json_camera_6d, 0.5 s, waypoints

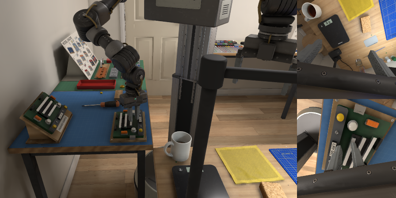R -66 83 960, -2 88 47, -84 24 -49, 22. L 295 -40 572, -2 88 47, 81 29 -51, 110. Camera 590, 2 -88 -47
{"right": {"position": [-0.066, 0.083, 0.960], "rotation": [0.549, 0.399, -0.734, -0.836, 0.241, -0.494], "gripper": 0.022}, "left": {"position": [0.295, -0.040, 0.572], "rotation": [0.587, -0.372, 0.719, 0.809, 0.287, -0.512], "gripper": 0.110}}

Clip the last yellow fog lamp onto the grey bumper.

{"right": {"position": [-0.167, 0.004, 1.107], "rotation": [0.549, 0.400, -0.734, -0.835, 0.246, -0.492], "gripper": 0.027}, "left": {"position": [0.295, -0.041, 0.572], "rotation": [0.586, -0.372, 0.720, 0.810, 0.286, -0.512], "gripper": 0.110}}
